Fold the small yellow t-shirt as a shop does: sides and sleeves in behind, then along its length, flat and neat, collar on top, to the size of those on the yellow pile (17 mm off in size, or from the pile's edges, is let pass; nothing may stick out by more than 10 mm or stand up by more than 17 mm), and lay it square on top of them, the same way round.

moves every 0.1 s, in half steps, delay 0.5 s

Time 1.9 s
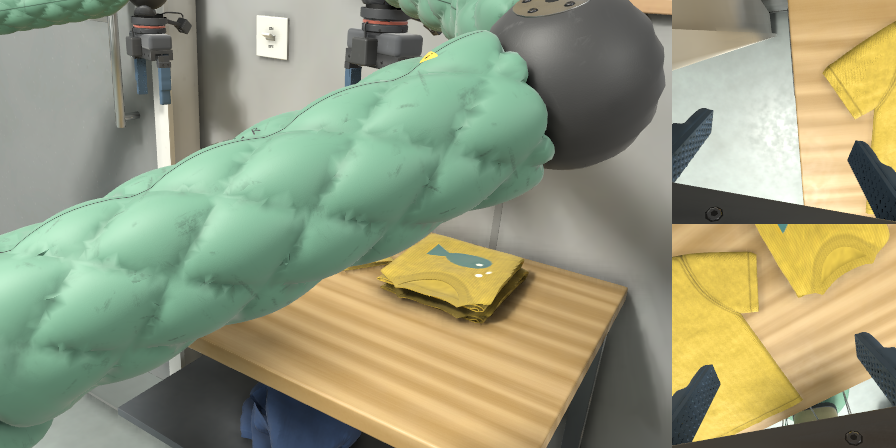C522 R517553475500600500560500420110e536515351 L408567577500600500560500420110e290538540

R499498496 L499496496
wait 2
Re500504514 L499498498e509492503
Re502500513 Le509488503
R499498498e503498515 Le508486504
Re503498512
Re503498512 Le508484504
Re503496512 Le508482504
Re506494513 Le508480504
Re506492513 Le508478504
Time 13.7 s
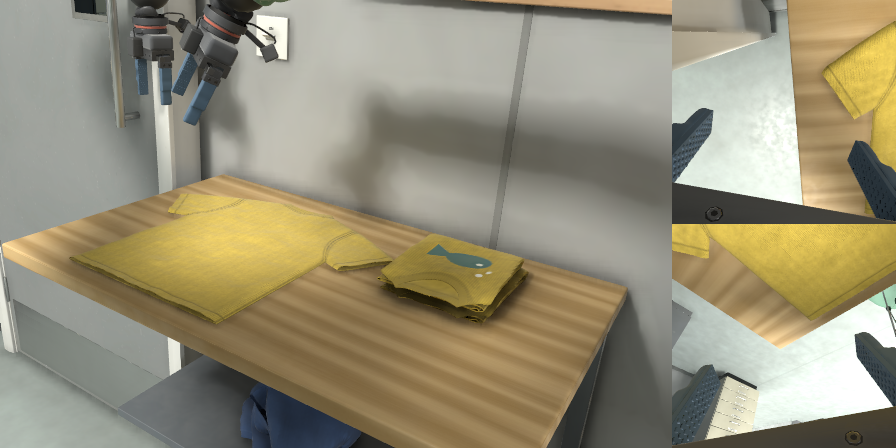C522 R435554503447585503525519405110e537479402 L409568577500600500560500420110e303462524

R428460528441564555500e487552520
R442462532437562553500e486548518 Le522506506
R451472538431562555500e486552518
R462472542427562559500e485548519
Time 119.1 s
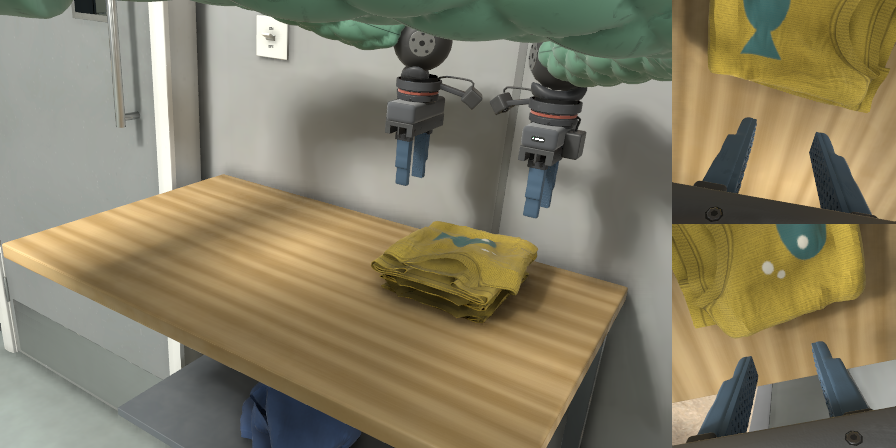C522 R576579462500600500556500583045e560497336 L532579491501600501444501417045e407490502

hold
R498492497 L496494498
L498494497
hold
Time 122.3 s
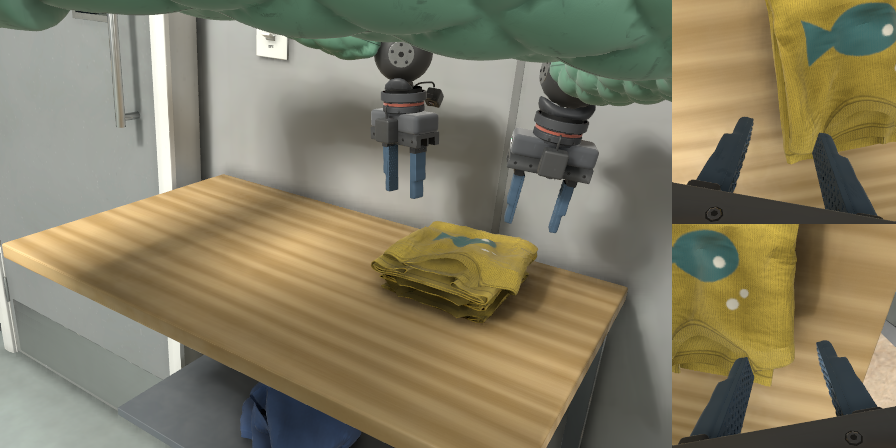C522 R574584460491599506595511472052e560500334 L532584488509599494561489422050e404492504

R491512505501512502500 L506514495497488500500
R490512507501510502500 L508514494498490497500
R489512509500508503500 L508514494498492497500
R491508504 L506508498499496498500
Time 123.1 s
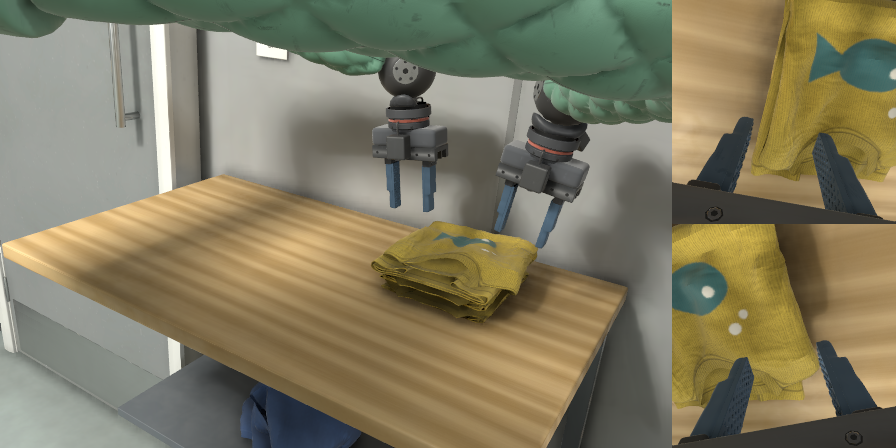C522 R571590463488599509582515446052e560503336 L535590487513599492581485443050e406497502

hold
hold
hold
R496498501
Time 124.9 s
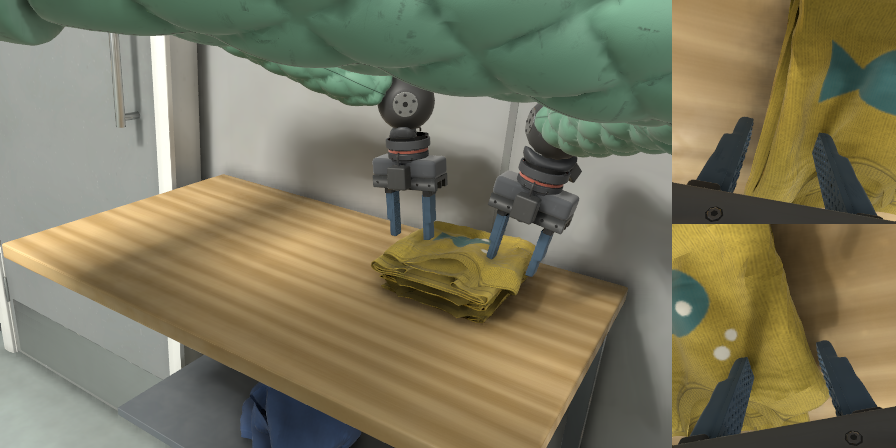C522 R571602464487599508582516445052e559508339 L536602487513599491582485444050e408504500

hold
hold
hold
hold
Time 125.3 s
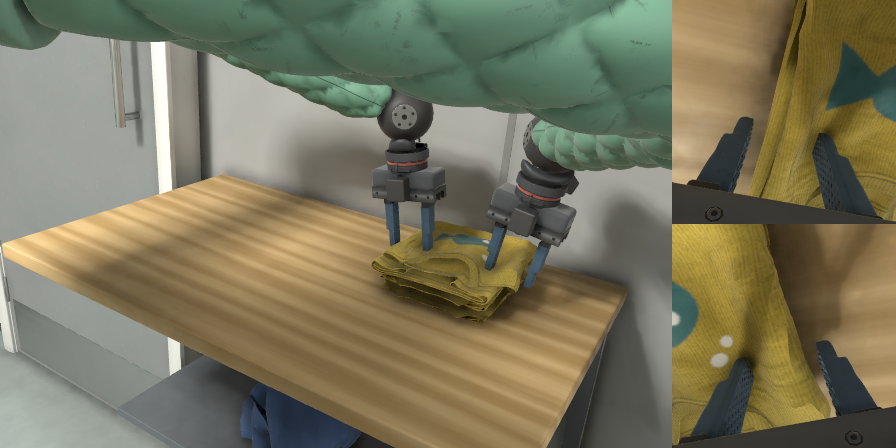C522 R571606464487599508582516445052e559510339 L536606487513599491582485444050e409507499

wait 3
R497498500500500500497 L499498498500500500497
R496498501
L499500498
R494496502502500499497 L499498498500500500497
L499498496
R494496499500500500497 L500496497500500500497
R494496499
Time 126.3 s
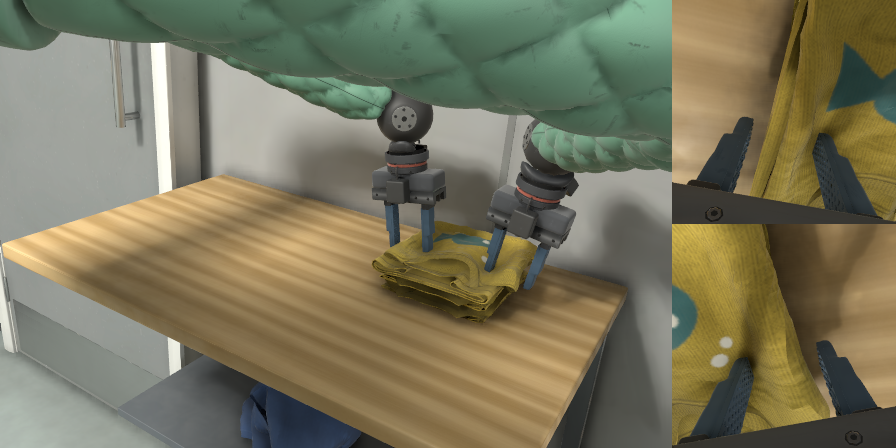C522 R571606464487599508582516445050e559510340 L536606487513599491581484444047e409507499

R494496502500500500497 L499496498502500499497
R494496502 L499498498
R494496502499500498497 L499496498500500500497
L500496497
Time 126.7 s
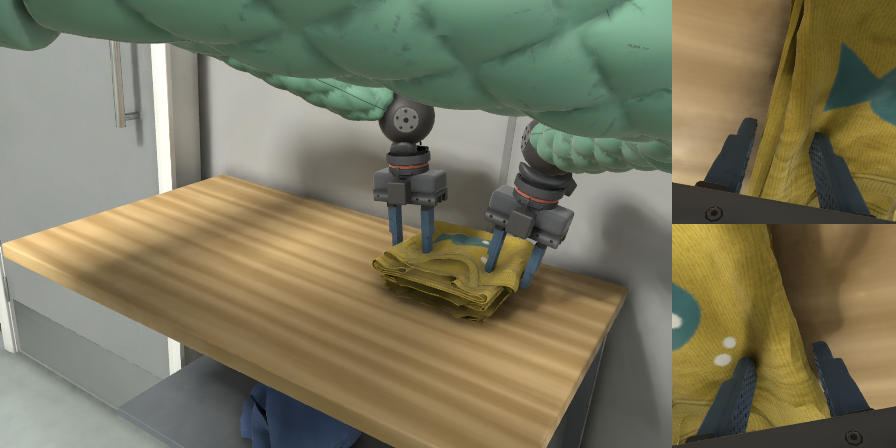C522 R570606464487599509582516445044e559510340 L537607487513599491581485444041e410508498

R494496502500500500497 L500496497500500500497
hold
R493496500500500500497 L499496498500500500497
R493496500 L500496497
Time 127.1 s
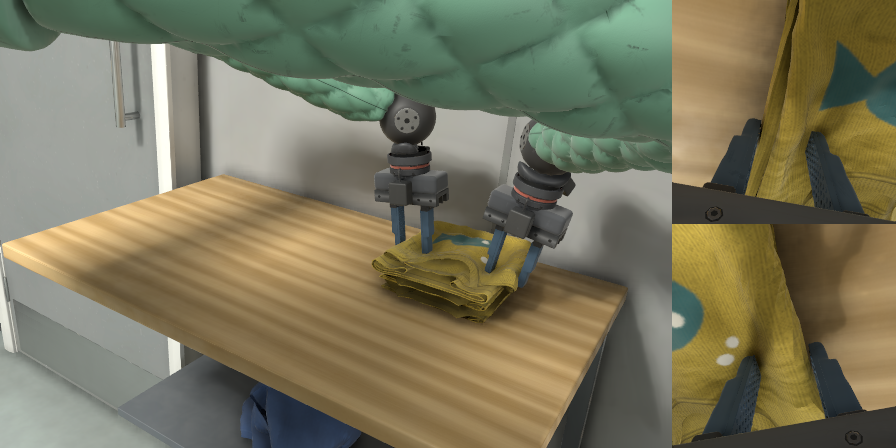C522 R569606464487599509582516445038e558510340 L537607486513599492581485444035e410508498

R494496502500500500497 L499496496500500500497
R494496502 L499496496
R494496502500500500497 L500496497502500499497
L500496497
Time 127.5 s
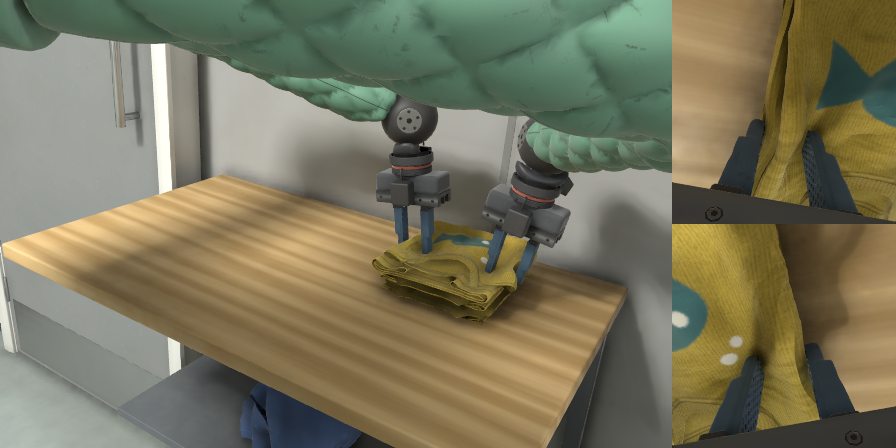C522 R569606465487599509582516445032e558510340 L538607486513599491581485444029e411508498

R496496501499500498497 L500496497500500500497
R493494500 L500496497
R493494500502500499497 L499496496500500500497
R494496502 L499496496
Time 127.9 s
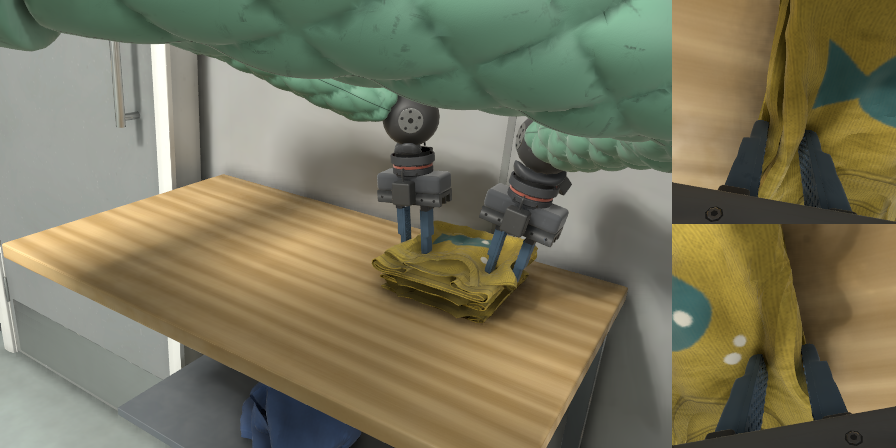C522 R568606465486599509582516445026e558510341 L538607486513599491581485444023e411508497

R494496502500500500497 L499494496500500500497
R492494503 L500494497e521512479
R494494502500500500497 L500496497500500500497
hold
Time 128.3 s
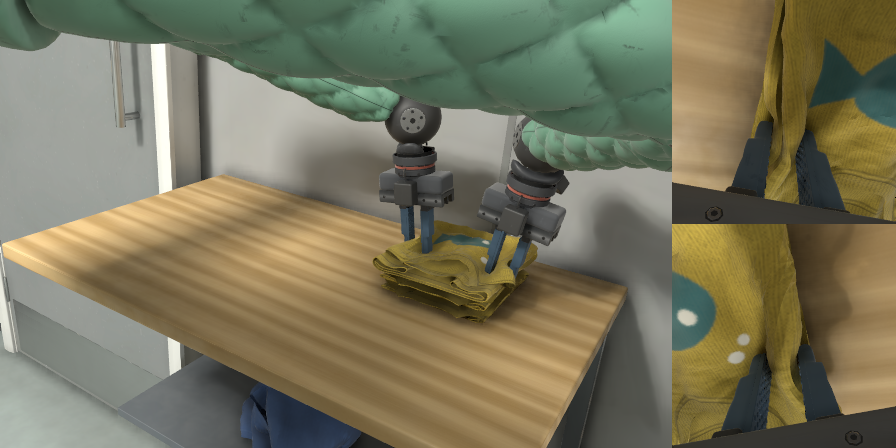C522 R567606466487599508582515445020e558510341 L539606485513599491581485444017e412508497

R496496498500500500497 L497496500502500499497
hold
R497496500500500500497 L497496500500498500497
hold
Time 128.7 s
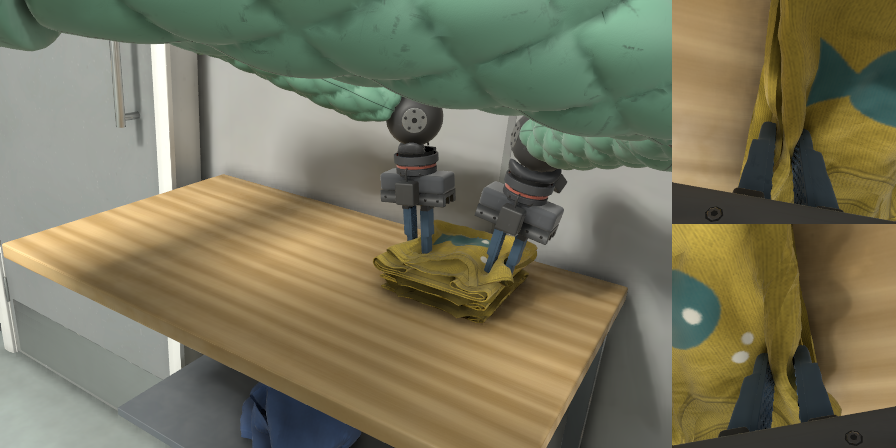C522 R567606466487599509582516445015e558510341 L540606485512599491581485444012e413507496

R497498500500500500497
hold
hold
hold
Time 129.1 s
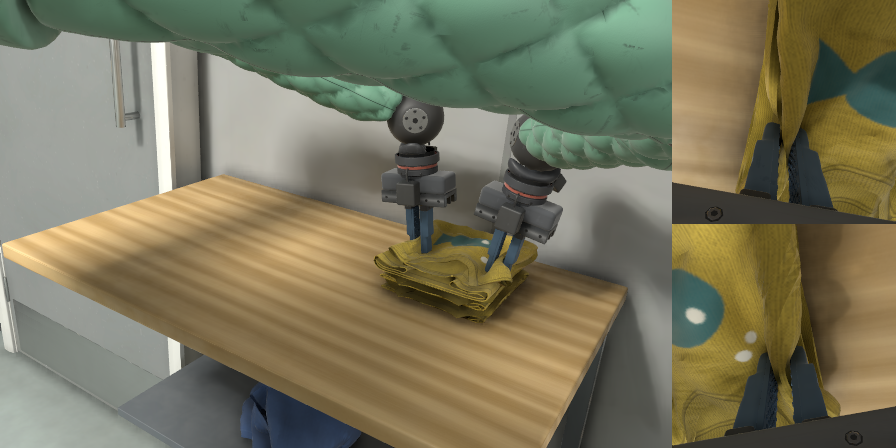C522 R567606466487599509582516445009e558510341 L540606485513599492581485444007e413507496

hold
hold
hold
hold
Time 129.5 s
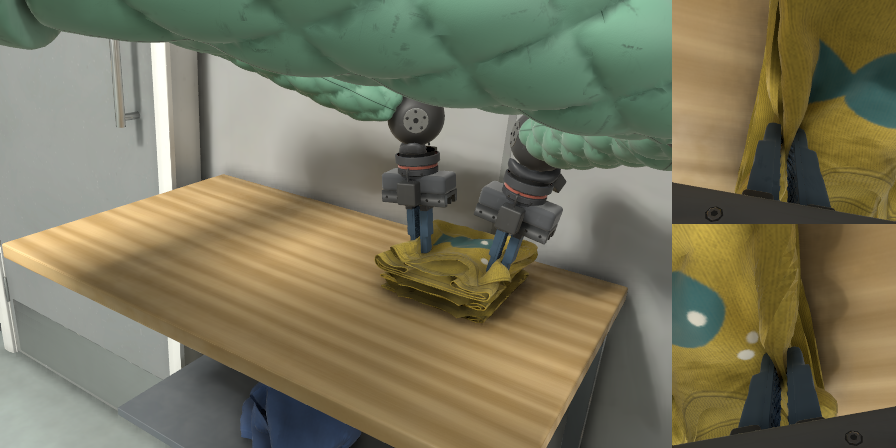C522 R567606466487599509582516445007e558510341 L540606485513599492582485445007e413507496

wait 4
R496488498 L496488498
R496478498 L496478498
R497468500 L497468500
R497464500 L497466500
R497462500e499490516 L497462500
R497464500 L496464498
R498468501 L497468500
R497476500 L497476500
R497482500 L497484500
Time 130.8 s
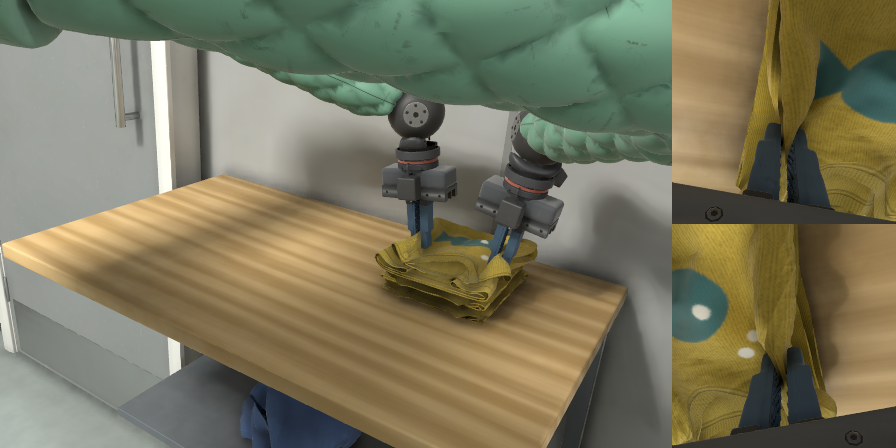C522 R567602466487599509582516445007e559508340 L540602485513599492582485445007e412504497

hold
hold
hold
hold
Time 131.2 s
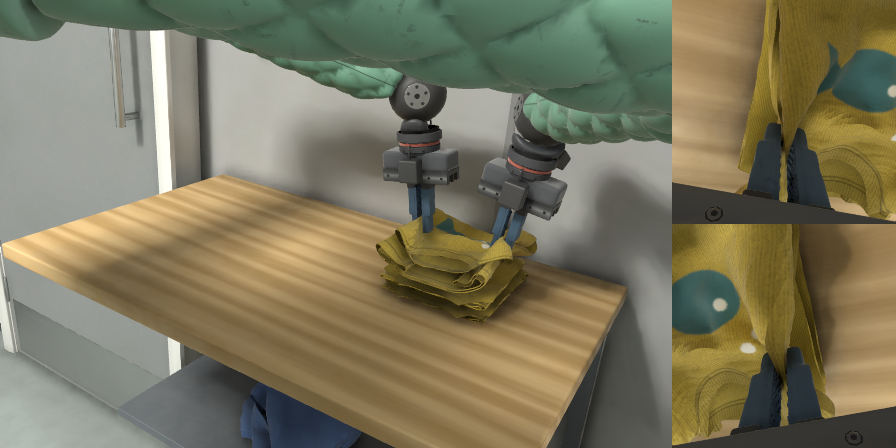C522 R567596466487599509582516445007e559505340 L540596485513599492582485445007e411501498

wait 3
R496474498 L496472498e516500488
R496452498 L496450498e511484491
R495442496 L493440498e506484495
R492448496 L491446495e508488494
R490458497 L492456496e511494491
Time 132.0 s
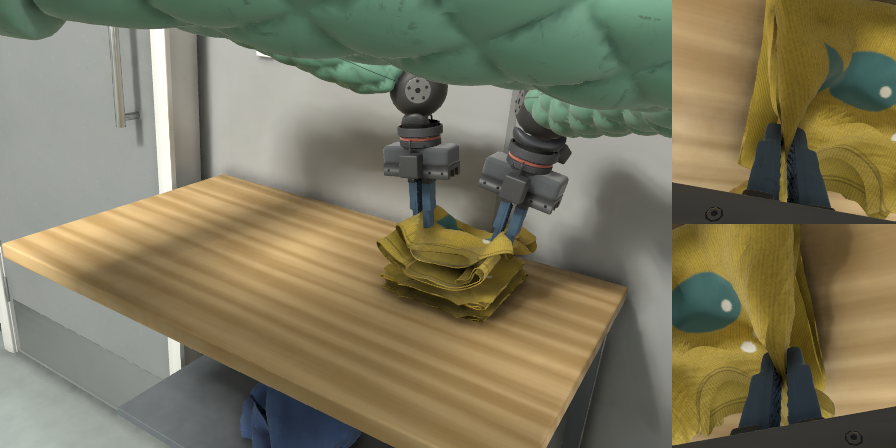C522 R567595466487599509582516445007e559505339 L540595485513599492582485445007e411501498

R489464499 L491464495e505498494
R483472498 L482472496
R472476499 L472476499
R454478502 L454478502
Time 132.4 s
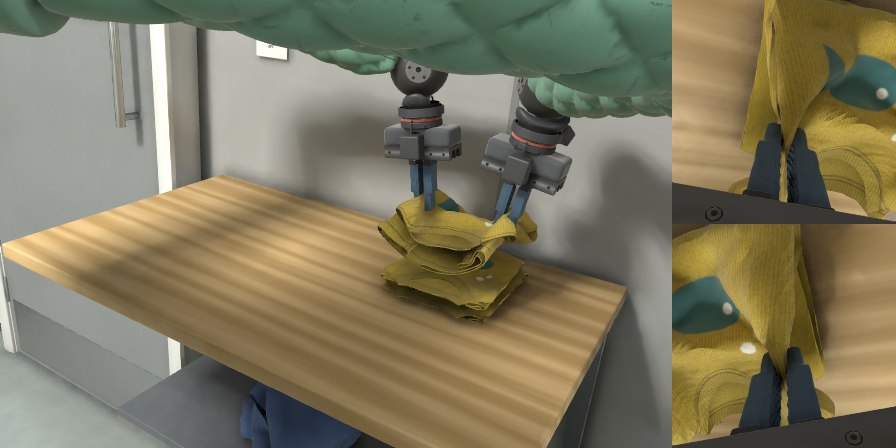C522 R566585466487599509582516445007e560502337 L539585484513599492582485445007e409494500

R441480505 L439480506e468492524
R428482508 L428482508e456492528
R422484507e497502525 L422484507e452494527
R419488506e496500528 L419490506e446498529
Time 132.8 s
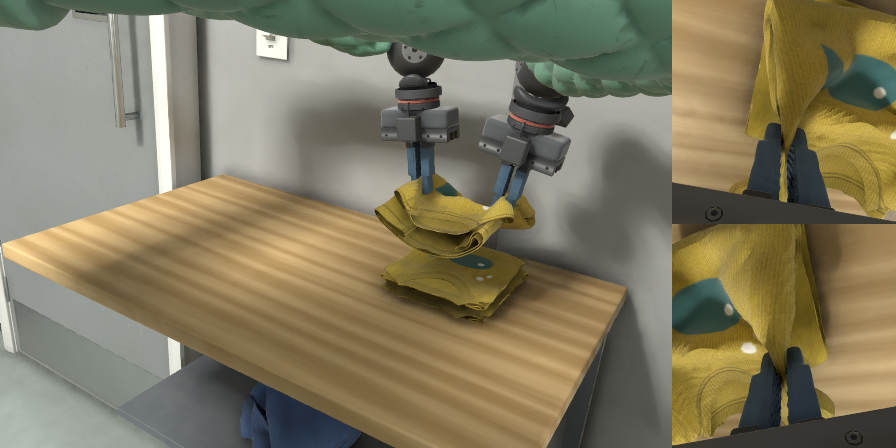C522 R563580466487599509582516445007e560499336 L536579484513599492582485445007e406490502

R419492506 L419490506e445496530
R414496506 L415494507e442498529
R408498508 L408498508e433502531
R398498508 L396500509e424504533
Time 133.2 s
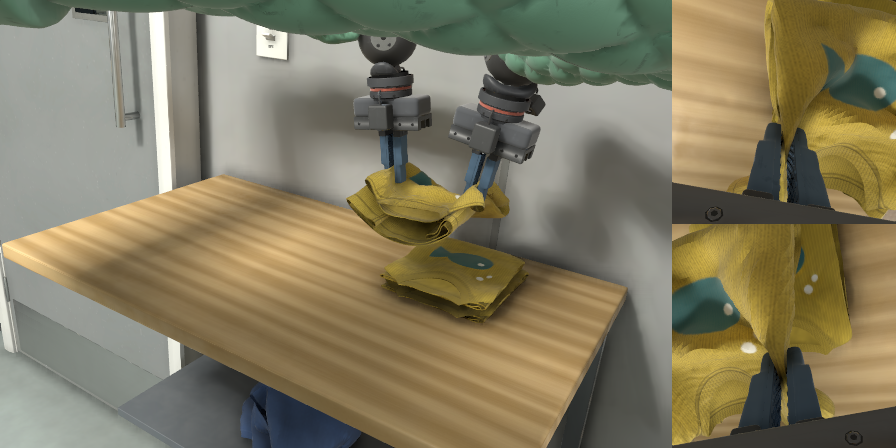C522 R550577467487599509582516445007e560498337 L523577485513599492582485445007e395485510

R389498510 L389500510e419502532
R382500510 L385500510e410498531
R380502509 L382502510e408500528
R386502509 L386504509e410504524
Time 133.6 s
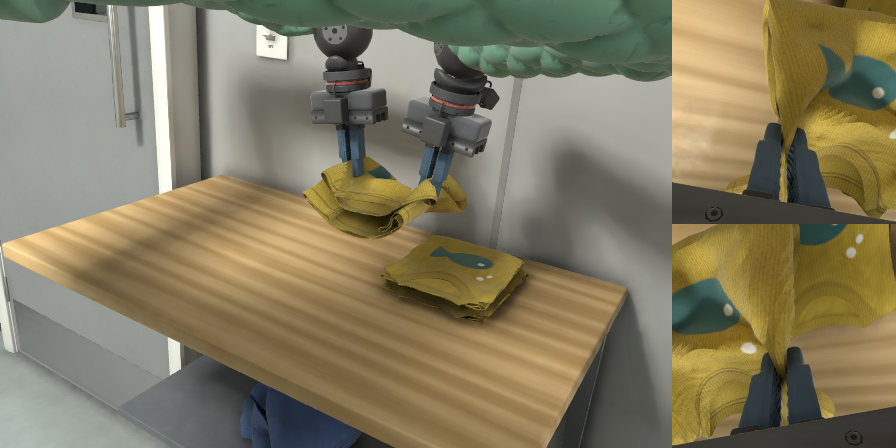C522 R533576469487599509582516445007e560498341 L506576487513599492582485445007e380482518

R395506508 L392506507e416508519
R408504508 L409504507e425502514
R421506505 L422506507e437506510
R432506504 L434504506e448508507
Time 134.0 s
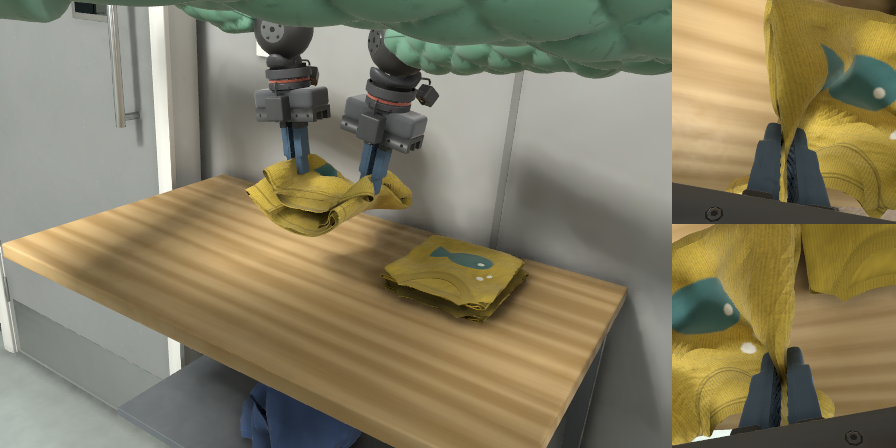C522 R509577471487599509582516445007e558498349 L483576489513599492582484445007e360479524

R440506503 L440506503e452510507
R450508503 L448508502e461512505
R452510504 L452512504e465514504
R457512503 L457514503e470514503
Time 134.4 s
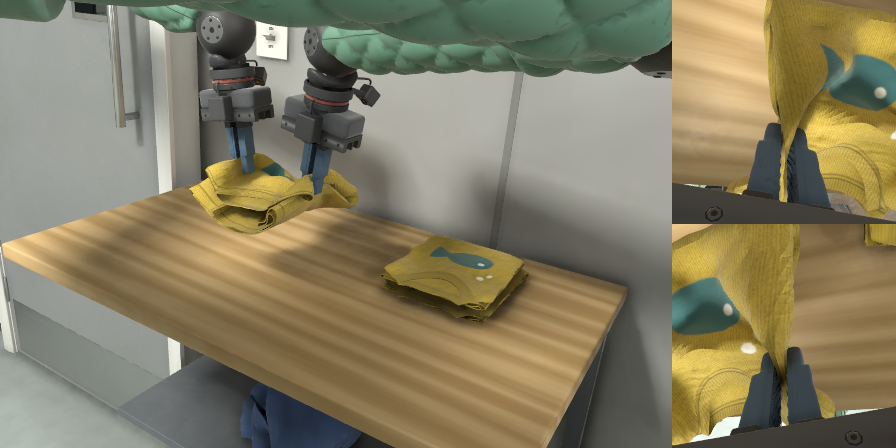C522 R490578473487599509582516445007e556500358 L464578491513599492582484445007e342478528

R464512502 L464514502e478516501
R471516502 L471514502e486518501
R477514500 L478514501e491512502
R489506499 L487506500e498510501
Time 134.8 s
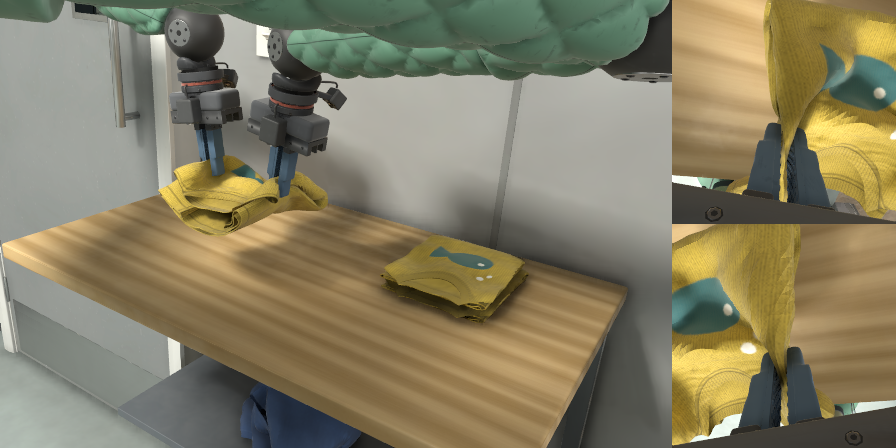C522 R479581474487599509582516445007e554502365 L452580492513599492582485445007e332479529

Le506508501
hold
hold
hold
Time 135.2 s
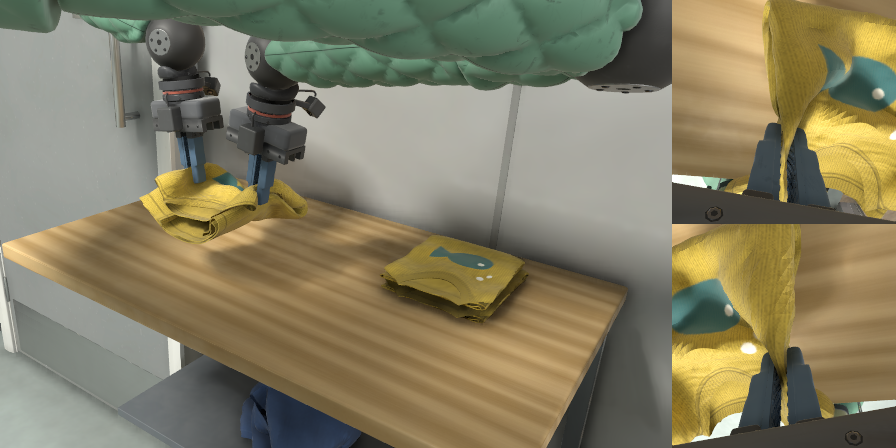C522 R473584474487599509582516445007e553504369 L446584493513599492582485445007e327480529

L499498498
R499498498
L500500497
hold
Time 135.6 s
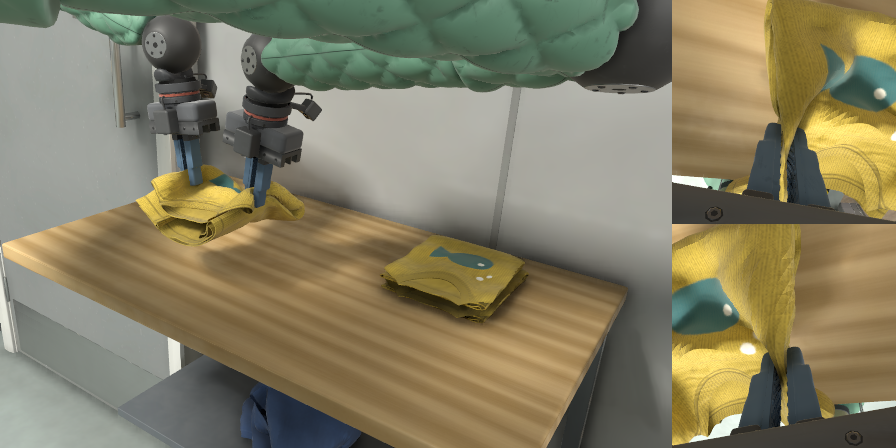C522 R473585474487599509582516445007e552505369 L446584492513599492582485445007e326480529

hold
hold
hold
hold
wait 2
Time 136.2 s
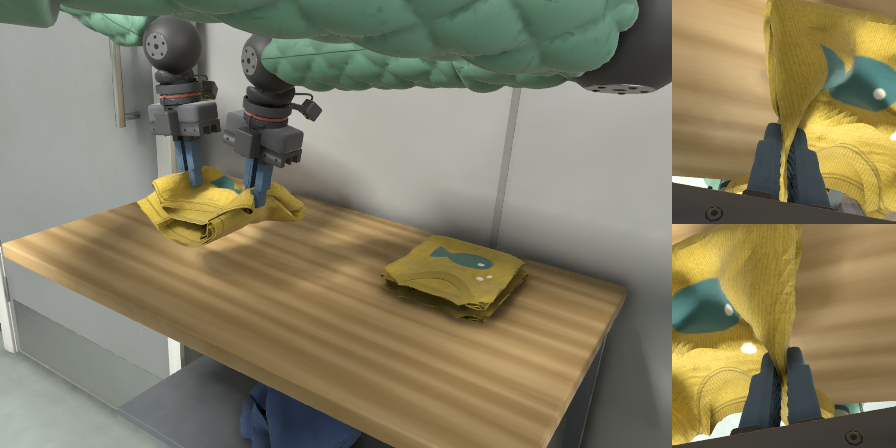C522 R473585474487599509582516445007e553505369 L446585492513599492582485445007e327481529

R500518497 L498518497
R499538496 L498538497
R495550494 L495550494
R494544492 L495542494
R490540487 L490540487e511528501
R488534484 L488536481e513524500
R483532478e495520506 L485532477e510522500
R483532475e495522504 L483530475e506526498
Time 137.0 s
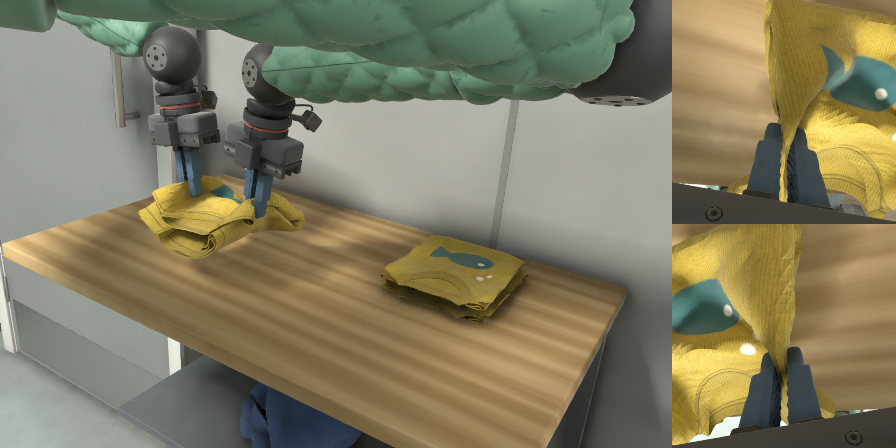C522 R473591474487599509582516445007e552509369 L446591492513599492582485445007e328485529

R485526477 L485528477e507526500
R486528478 L486530478e507528500
R488528481 L487530483e512524499
R489526486 L490526487
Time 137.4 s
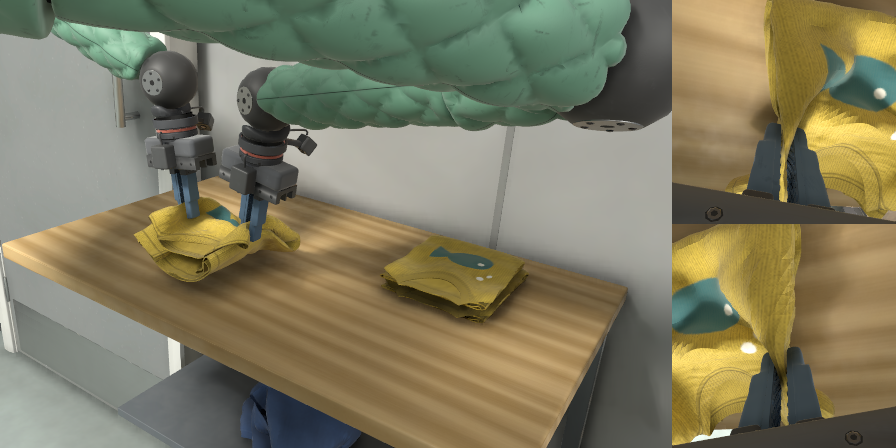C522 R470600471487599509582516445007e551513369 L444600489513599492582485445007e329489529

R491526489 L490524487
R494522492 L494520489
R496520495 L496518495
R499516498 L499516498
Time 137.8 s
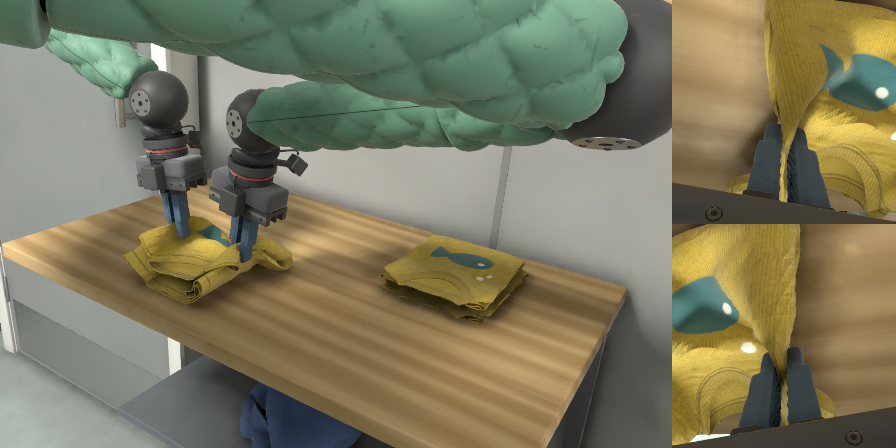C522 R468606467487599509582516445007e551516368 L441606485513599492582485445007e329493529

R501514502 L501514502
R502512503 L504512505
R505510506 L506510508
R506508508 L506508508
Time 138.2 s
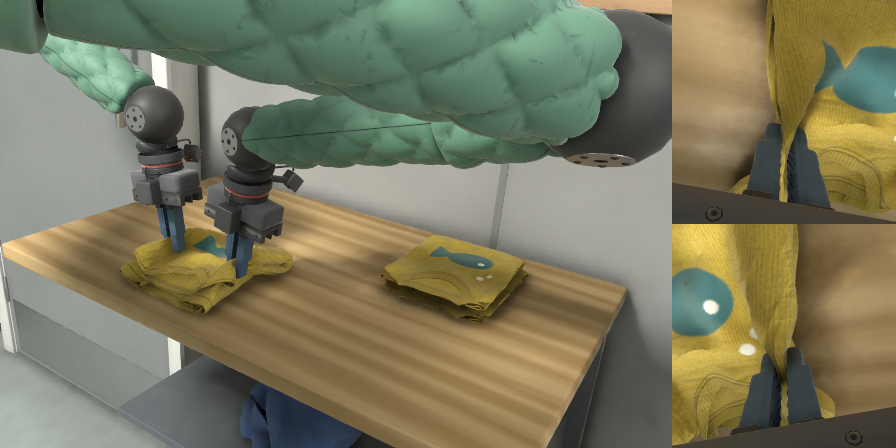C522 R467611465487599509582516445007e551519367 L440611483513599492582485445007e330496529

L504504505
R501500502
R500500500
hold
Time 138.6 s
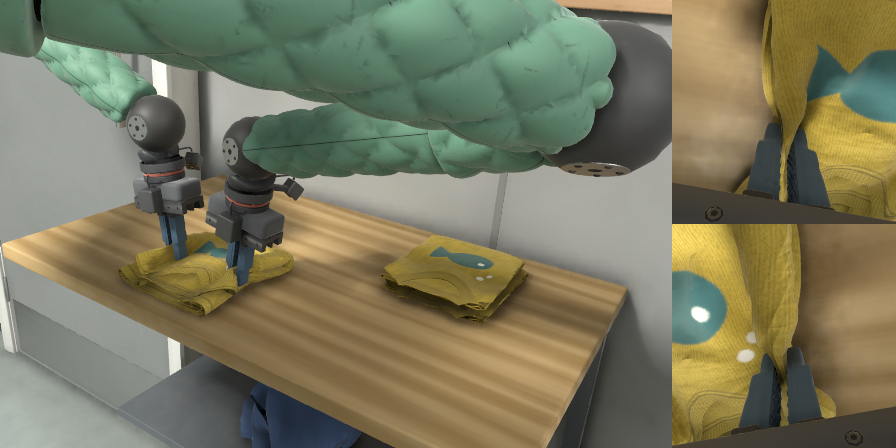C522 R467614466487599509582516445007e550521368 L441614484513599492582485445007e331498529

hold
R505498496499502496523 L494496505501500502523
R510494493497502492500 L488494507504500505500
R514492489495500494500 L485492509505500506500
R515492486496500495500 L483492508505500506500e508486501
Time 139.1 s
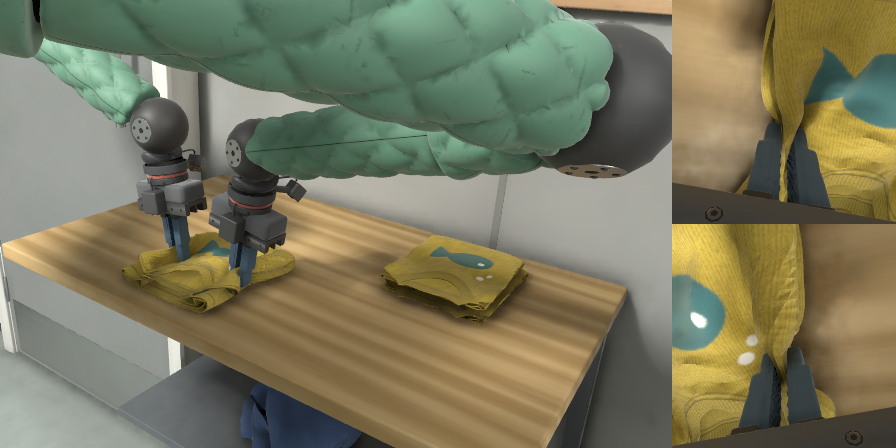C522 R468615467486599509582516445007e550521368 L441615485513599491582485445007e331499529

R518494484496500495500 L479492511504500505500
R519494483498500494500e503488500 L476494511504500505500
R524494482496500495500 L472496516504500505500
R527496479496500495500 L471496518504500505500
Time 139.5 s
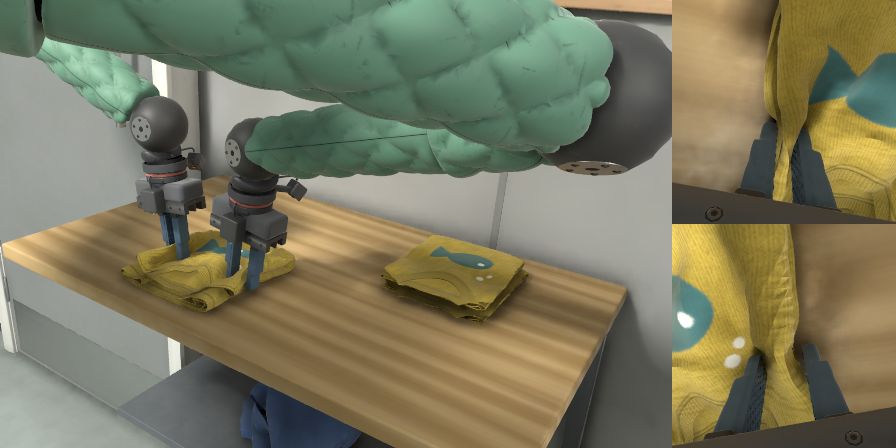C522 R470614466490599507582512444030e550520369 L440614487510599493582488444030e331497529

R529498478496500495500 L469498519504500505500
R527496479 L471498518
R522496483498500497500 L475498514502500503500
R517494487496500495500 L480494510502500503500e500494500
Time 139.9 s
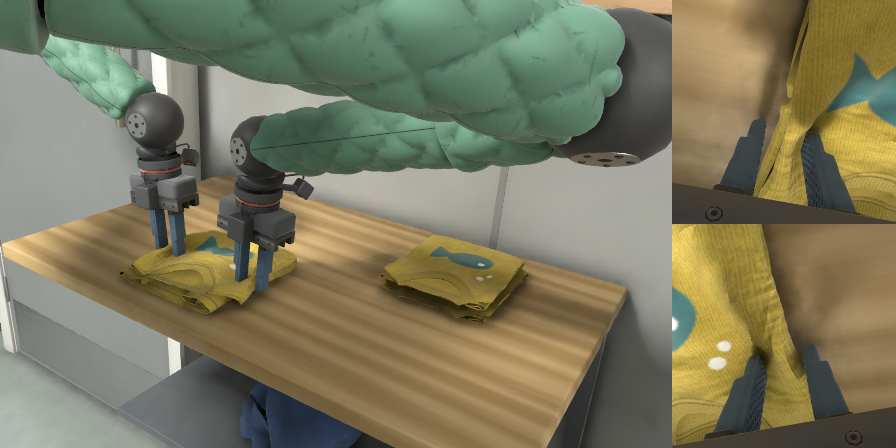C522 R474613463493600505582508444030e551517366 L435613489507600496582492444030e329495529

R511484489 L485484507504500505500
R504472489499500496500 L488472501
R499458486499500496500e502476503 L488456494502500503500
R495446484498500497500 L484446489502500503500
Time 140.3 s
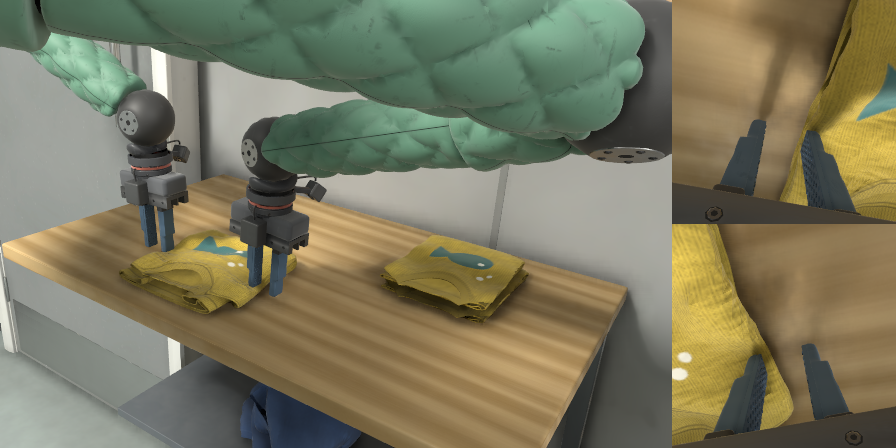C522 R480613459496600503582505444030e553516362 L429613493504600498583495444030e324494529

R494438482498500497500 L485440487502500503500
R489444483 L486444485
R488450484 L491450482
R485458487 L493458480e502480499
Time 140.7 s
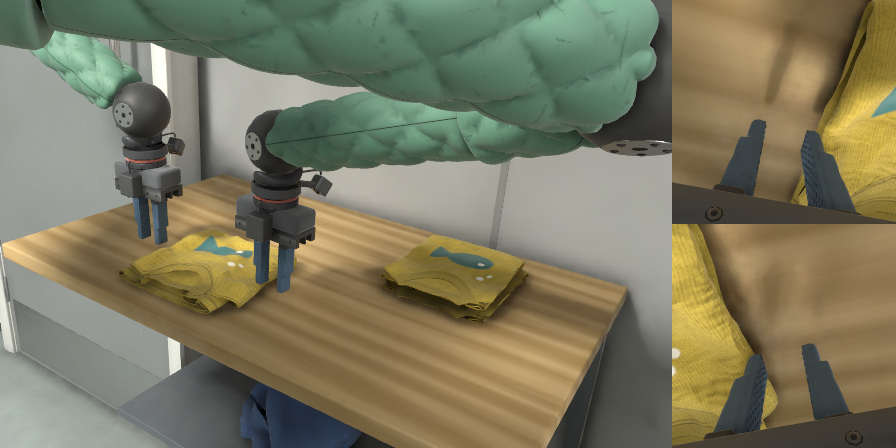C522 R481609457499600501583502444030e554513361 L427609494502600499583498444030e322489529

R479464486 L496464475e507482500
R472466486 L498464471e512486499
R466466488e496486521 L500466464e516488501
R467472490 L500472464
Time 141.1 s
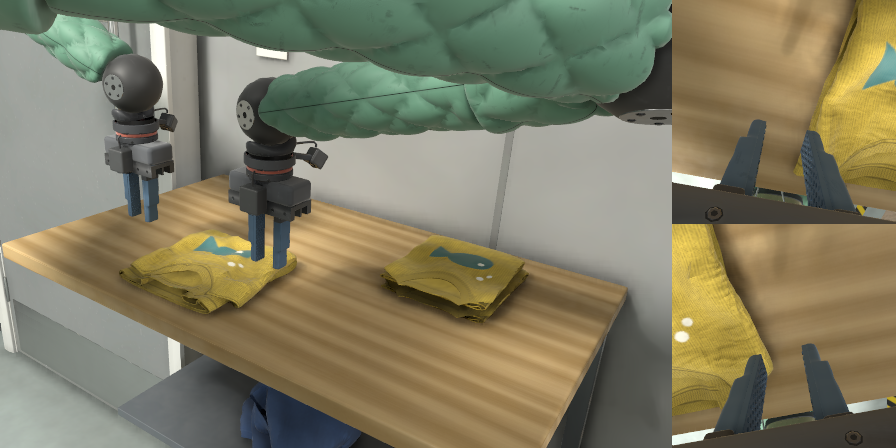C522 R480597454500600501583500444030e555507359 L424597491500600501583500444030e319483529

R478480494 L502480476
hold
hold
R499498498
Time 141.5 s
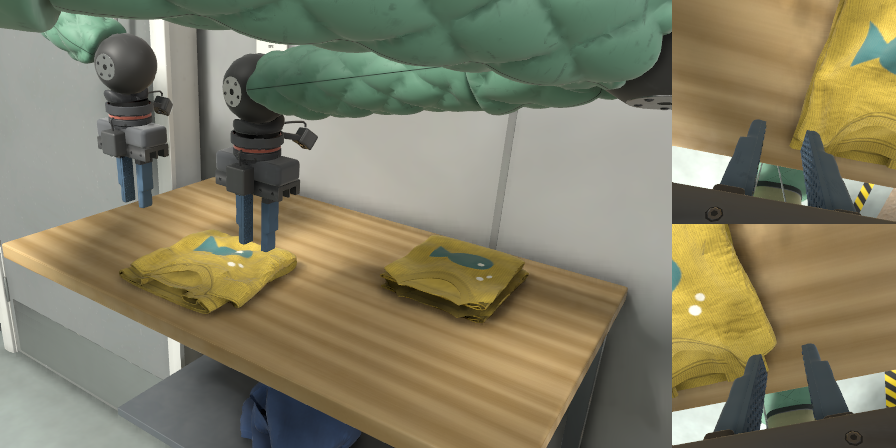C522 R475591451500600500583500444030e556505360 L424591486500600500583500444030e319479529

R498498497500498500516 L499498498500502500516
R499498496500484500500 L496498498500516500500
R501498494500470500500 L493498498500530500500
R500498493500464500500 L492498496500536500500
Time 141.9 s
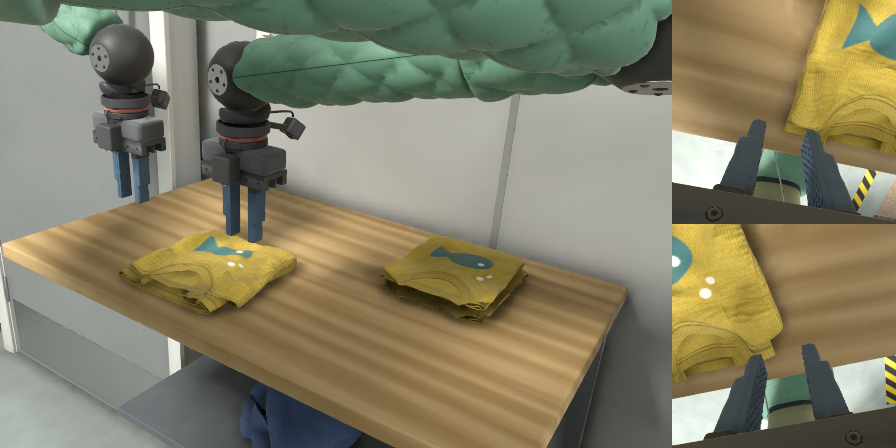C522 R472589451500600500583500444030e555503361 L424588483500600500583500444030e321478529

R498498494500464500500 L492498496500536500500
R499498496500464500500 L495500496500536500500e510494500
R499498496500464500500 L495500496500536500500
R501500494500464500500e497490510 L495500496501536502500
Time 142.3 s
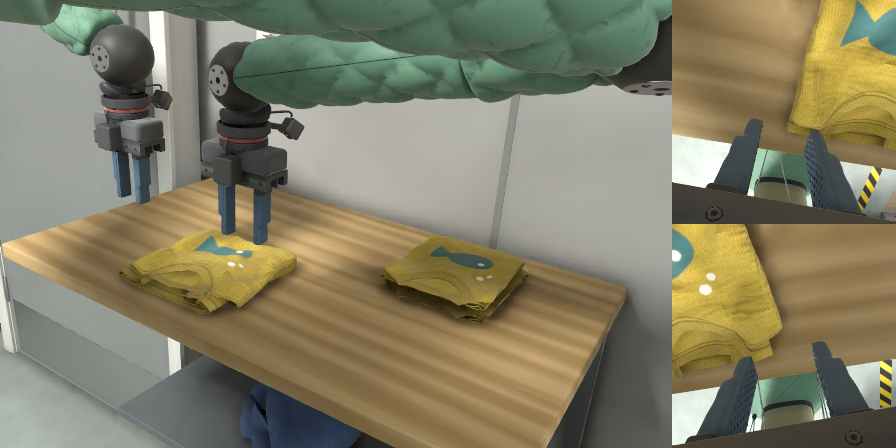C522 R472589450500600500588500453046e555503361 L424588483500600500576500435046e320478529

R499500496500464500500 L494500495501536502500
R498500497500464500500 L496500495500536500500
R498500497500464500500 L496500495500536500500
R498500497500464500500 L496500495500536500500
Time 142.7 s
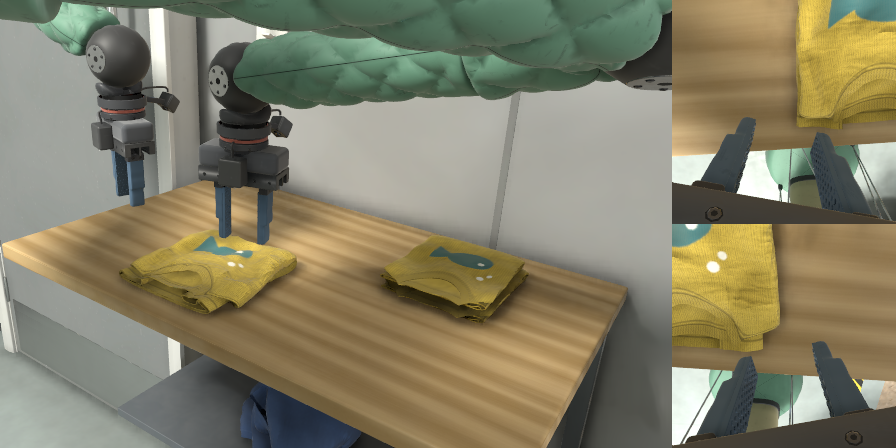C522 R472589450500600500597500477046e556502360 L423589482500600500557500418046e320476528

R498500497500464500500 L495500494500536500500
R496502498500464500500 L497502492500536500500e513498500
R497504500502464499500 L498504491500536500500e516496501
R496506501502464499500 L501506489500536500500e523500500
